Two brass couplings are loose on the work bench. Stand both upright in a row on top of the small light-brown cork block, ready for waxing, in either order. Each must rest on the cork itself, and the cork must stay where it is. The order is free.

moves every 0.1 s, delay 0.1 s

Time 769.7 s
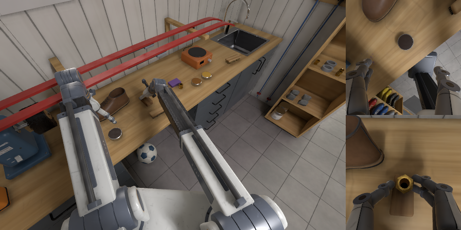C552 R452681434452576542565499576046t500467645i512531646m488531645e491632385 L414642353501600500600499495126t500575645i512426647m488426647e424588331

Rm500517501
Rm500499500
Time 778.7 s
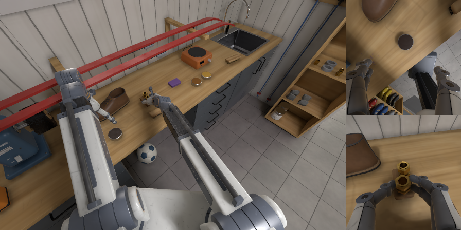C552 R459679425453557567582500557028t500476646i512521647m488523647e498639362 L414642353501600500600499495126t500575645i512426647m488426647e424588331

R500497499t500493500i500509500m500508500
R500487499t500485500i500516500m500515500
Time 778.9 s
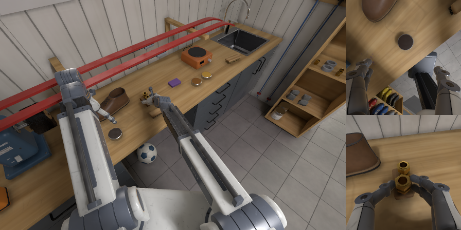C552 R459679425453557567582500557033t500474646i512523647m488525647e498639362 L414642353501600500600499495126t500575645i512426647m488426647e424588331

R501477497t500483500i500518500m500517500
R506469488
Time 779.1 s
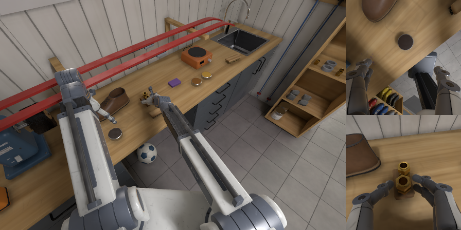C552 R459676425453557567582500557050t500466646i512532647m488533647e498636361 L414642353501600500600499495126t500575645i512426647m488426647e424588331

R511466478
R517471466
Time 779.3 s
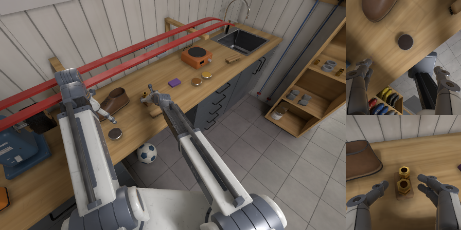C552 R461670422453557567582500557067t500457646i512541647m488541647e500630357 L414642353501600500600499495126t500575645i512426647m488426647e424588331

R520477459
R521482458
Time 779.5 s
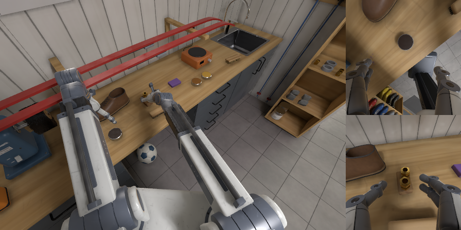C552 R464665415453557567582500557069t500456646i512542647m488543647e504626349 L414642353501600500600499495126t500575645i512426647m488426647e424588331

R520483460
R518486466i500501500
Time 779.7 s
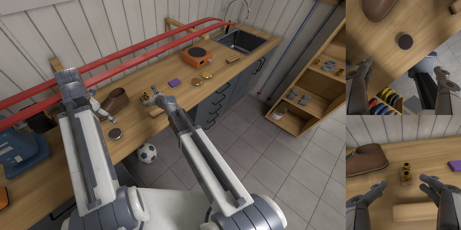C552 R468661407453557567582500557069t500456646i512542647m488543647e508623341 L414642353501600500600499495126t500575645i512426647m488426647e424588331

R514488472
R508492484
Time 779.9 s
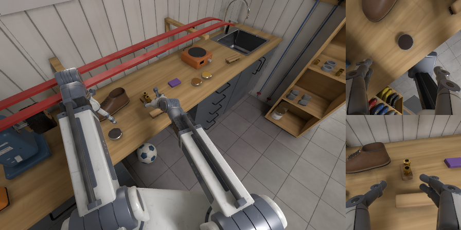C552 R472659400453557567582500557069t500456646i512542647m488543647e511621335 L414642353501600500600499495126t500575645i512426647m488426647e424588331

hold
hold
